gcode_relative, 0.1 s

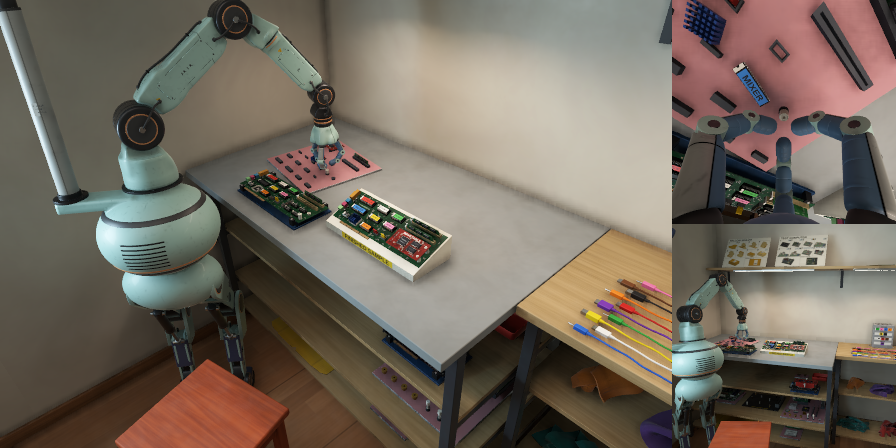R 199 -497 44, -1 0 -100, -75 -66 0, 18, tips 0 -17 133, 14 9 132, -15 8 132. Base. Camera -1304 -469 805, 83 -2 -55, -7 -100 -6

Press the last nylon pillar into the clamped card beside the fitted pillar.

G91 G1 X1.2 Y-0.4 Z-6.8 A0.0 B0.0 C0.0 S17.8
